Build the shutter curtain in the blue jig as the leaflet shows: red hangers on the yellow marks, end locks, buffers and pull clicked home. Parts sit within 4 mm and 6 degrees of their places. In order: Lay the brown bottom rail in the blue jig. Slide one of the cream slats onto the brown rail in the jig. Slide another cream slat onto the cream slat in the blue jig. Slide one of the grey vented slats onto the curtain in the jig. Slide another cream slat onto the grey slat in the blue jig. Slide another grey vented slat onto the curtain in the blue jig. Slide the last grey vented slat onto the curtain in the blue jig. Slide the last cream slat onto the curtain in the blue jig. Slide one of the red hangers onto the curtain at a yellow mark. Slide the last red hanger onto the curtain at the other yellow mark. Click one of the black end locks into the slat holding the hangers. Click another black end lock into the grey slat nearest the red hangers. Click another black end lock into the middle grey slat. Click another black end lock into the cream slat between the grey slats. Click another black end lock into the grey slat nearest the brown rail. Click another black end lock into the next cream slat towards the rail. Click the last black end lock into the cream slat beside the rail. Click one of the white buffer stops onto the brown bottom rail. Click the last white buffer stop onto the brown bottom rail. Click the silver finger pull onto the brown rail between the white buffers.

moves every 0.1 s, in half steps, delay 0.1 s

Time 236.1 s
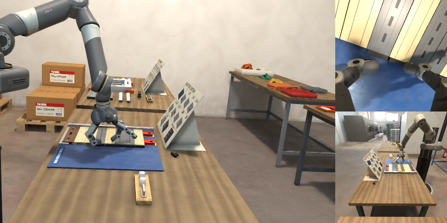C514 R443630624508598520588483545043t500466658i530624657m500532660r470624657e396485656

R554460493499534501500
R579468491498550504500
R599472489500562506500e510534513
R612484488500568506500
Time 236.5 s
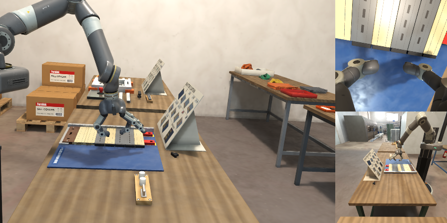C514 R454621622511598517597486521042t500466658i530624657m500532660r470624657e394482656

R613496489500570503500
R616500489500572503500
R616500489503572503500e540578498
R615500488503570503500e543584490
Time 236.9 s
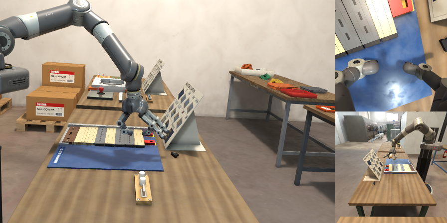C514 R480619619513599509594490468042t500466658i530624657m500532660r470624657e401497658

R612504488503570500500
R605514489503566500500
R598524490504560499500
R578528492504548499500
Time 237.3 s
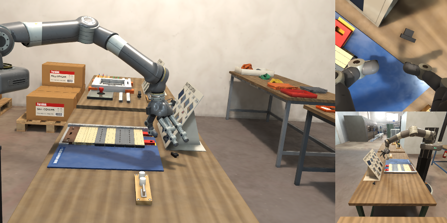C514 R505620617513599503565494424042t500466658i530624657m500532660r470624657e412515652

R553524494503532497500
R528512498502516496500
R508504500502506496500
hold
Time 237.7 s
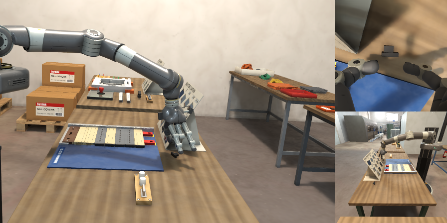C514 R517625615513599501542495409042t500466658i530624657m500532660r470624657e418526644

hold
R501502499
R500512500
R501526501
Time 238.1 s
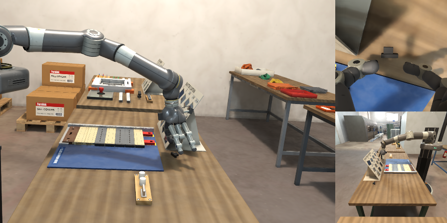C514 R517625615515599501541495409042t500466658i530624657m500532660r470624657e418526644

R501538501
R500544500e502534496
R500534500
R499522501
